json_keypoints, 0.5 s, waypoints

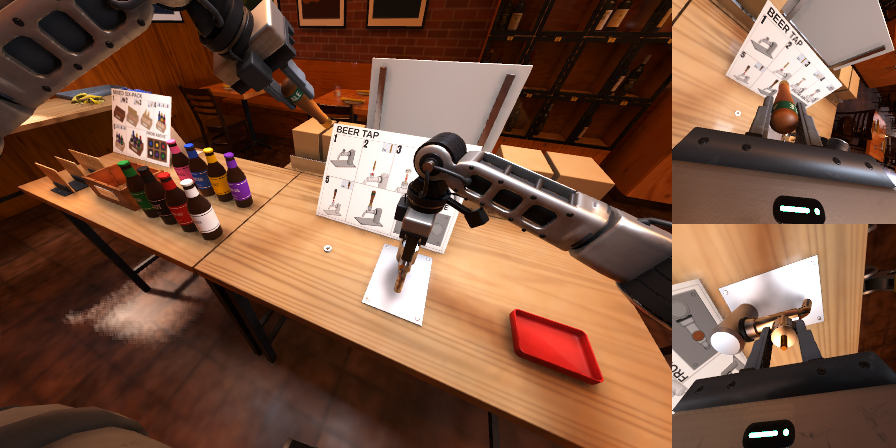R 473 -53 138, 0 0 -100, -98 22 0, 33. L 532 194 405, 65 -35 -67, 0 -88 47, 30. Base. Camera 121 21 498, 72 19 -67, 25 -97 0
{"right": {"points": [473.8, -52.6, 257.7, 499.3, -58.6, 137.6, 447.5, -46.9, 137.8]}, "left": {"points": [453.2, 235.9, 485.2, 531.7, 171.4, 416.7, 531.6, 215.7, 393.2]}, "base": [0.0, 0.0, 0.000]}

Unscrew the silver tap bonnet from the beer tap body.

{"right": {"points": [473.5, -52.8, 257.7, 483.0, -49.9, 137.7, 463.8, -55.6, 137.7]}, "left": {"points": [453.2, 235.9, 485.3, 531.8, 184.7, 409.7, 531.7, 202.4, 400.4]}}
